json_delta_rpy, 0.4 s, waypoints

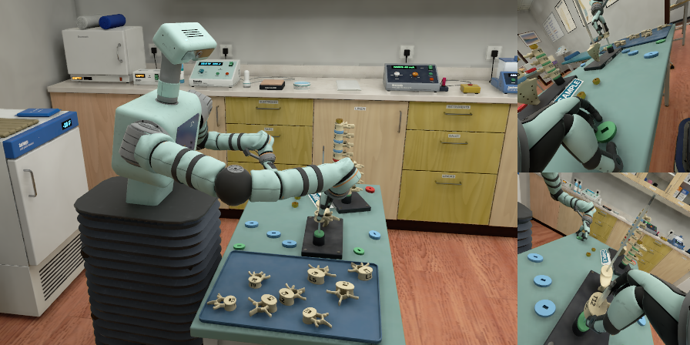R 554 -85 114, -31 2 -95, 8 100 0, 21, tips 12 16 105, 12 61 105, 5 37 53. L 317 296 -1, -19 -32 -93, -86 51 0, 25, tips 13 -13 90, 14 -65 91, 5 -37 62. Base. Camera 666 -1331 724, -21 91 -36, 97 22 -1

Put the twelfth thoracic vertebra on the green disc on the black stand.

{"right": {"position": {"x": 0.5, "y": -0.2, "z": -35.3}, "rotation": {"roll": -0.2, "pitch": 2.6, "yaw": -0.1}, "grip": 0.07, "thumb": {"thumb_x": 1.1, "thumb_y": 18.4, "thumb_z": -4.0}, "index": {"index_x": 2.6, "index_y": -17.6, "index_z": -4.1}, "middle": {"middle_x": 0.0, "middle_y": 0.1, "middle_z": 0.0}}, "left": {"position": {"x": 0.1, "y": -0.1, "z": -0.1}, "thumb": {"thumb_x": 0.0, "thumb_y": -1.0, "thumb_z": 0.0}, "index": {"index_x": 0.0, "index_y": -0.1, "index_z": 0.0}, "middle": {"middle_x": 0.0, "middle_y": -0.2, "middle_z": -0.1}}, "base": {"forward": -0.1, "left": -0.2, "turn_left": 0.0}}
